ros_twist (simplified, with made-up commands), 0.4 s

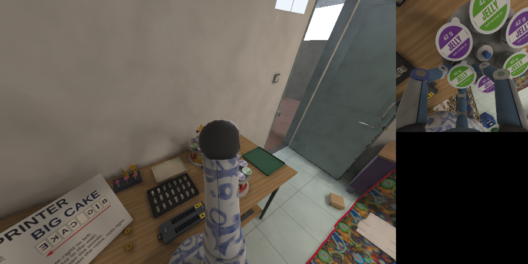R 369 -305 153, 1 -13 -99, -90 -43 5, 41, tips 0 -29 146, 25 14 146, -25 14 146. Base. Camera 17 107 769, 73 -42 -55, -50 -87 0

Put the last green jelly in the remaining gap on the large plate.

twist: {linear: {x: 0.000, y: 0.000, z: 0.000}, angular: {x: 0.00, y: 0.00, z: 0.00}}
gripper: {position: 0.054}
thumb: {thumb_x: 0.000, thumb_y: -0.032, thumb_z: 0.005}
index: {index_x: 0.029, index_y: 0.020, index_z: 0.006}
middle: {middle_x: -0.028, middle_y: 0.016, middle_z: 0.005}
cmd_vel: {linear: {x: 0.000, y: 0.000}, angular: {z: 0.000}}
